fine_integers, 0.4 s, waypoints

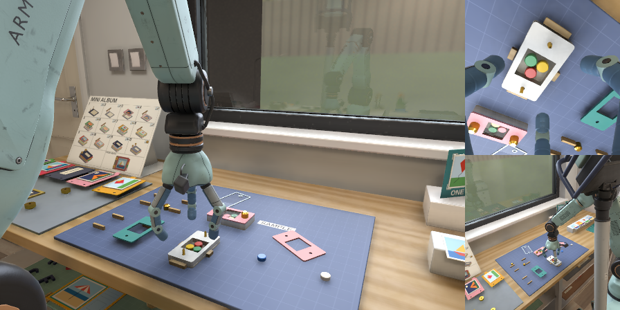R 324 214 58, -1 0 -100, -30 96 0, 87, tips 0 -52 146, 44 26 146, -45 26 146. Base. Camera 6 -218 338, 69 68 -26, 70 -71 0
32447,21403,5830,4689,-31005,19,8694,0,-5159,14648,4446,2582,14631,-4453,2569,14635,0,0,0

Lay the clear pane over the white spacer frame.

32454,21463,7056,4677,-30987,26,8728,0,-5170,14648,4486,2628,14682,-4515,2610,14634,3,1,0
